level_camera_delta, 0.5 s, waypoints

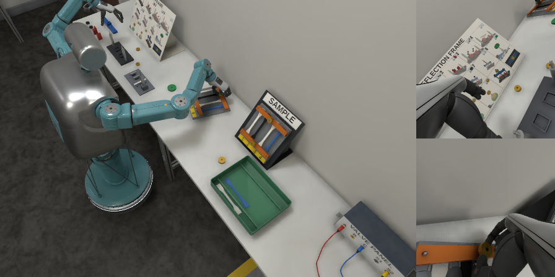R 70 1250 1123, 0 100 0, 93 0 -38, 10, tips 16 28 107, 18 64 108, 6 43 65. L -589 1109 1596, 0 100 0, -96 0 -28, 96, tips 15 12 123, 21 -106 124, 4 -106 125. Base. Camera 1281, 0 83 56, 100 0 0

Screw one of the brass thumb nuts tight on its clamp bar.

R502500500499461500507t500495499i500506500m500500502 L500500500500500500500 B500500500
